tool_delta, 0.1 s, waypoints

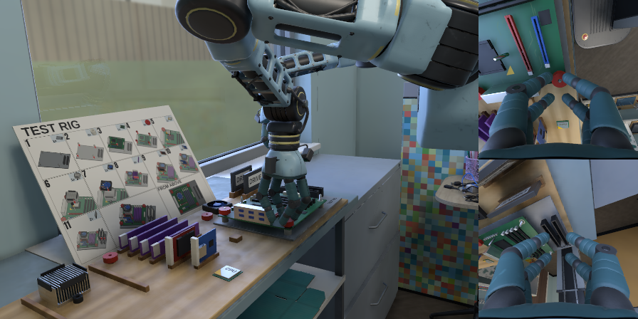R 114 208 1042, 20 93 -31, 84 0 55, 23, tips 19 -20 131, 19 19 131, -19 19 131, -19 -19 131. L 74 282 736, -4 100 -4, 71 0 -71, 13, tips 19 14 131, 19 -16 133, -19 -14 131, -19 14 131. Base. Camera 342, -1 22 98, 100 5 0

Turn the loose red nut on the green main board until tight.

R501500500500500501499t500500500i500500500m500500500r500500500 L500495505501499530502t500500501i500498500m500500500r500500500 B500500500
